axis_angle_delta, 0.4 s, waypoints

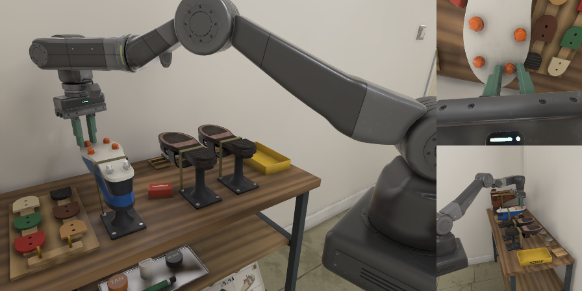R 757 306 173, 0 0 -100, -11 99 0, 24. Base. Camera 7 589 452, 64 -67 -37, -72 -69 1

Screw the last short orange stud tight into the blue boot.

position: 0.0 0.0 0.1; rotation: 0.00 0.00 1.00 51.5
base: 0.0 0.0 0.0
